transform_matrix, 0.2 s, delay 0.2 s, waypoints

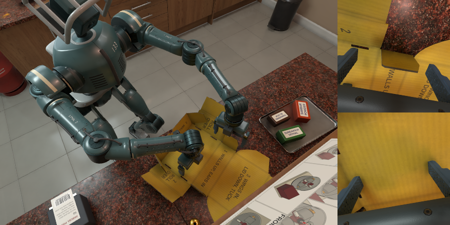R 571 -47 15, 0 0 -100, 1 100 0, 105. L 648 124 65, 11 -2 -99, 99 3 11, 110. Base. Camera 713 -310 849, -37 41 -84, 79 62 -5
right matrix: -1.000 0.006 0.005 0.571 0.006 1.000 0.000 -0.047 -0.004 0.000 -1.000 0.015; gripper: 0.105
left matrix: -0.030 0.994 0.106 0.648 0.999 0.032 -0.025 0.124 -0.028 0.106 -0.994 0.065; gripper: 0.110
base: 0.000 0.000 0.000

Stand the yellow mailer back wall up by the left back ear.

right matrix: -1.000 0.004 -0.003 0.571 0.004 1.000 0.004 -0.047 0.003 0.004 -1.000 -0.004
left matrix: 0.014 0.995 0.104 0.647 1.000 -0.013 -0.012 0.123 -0.011 0.104 -0.995 0.051
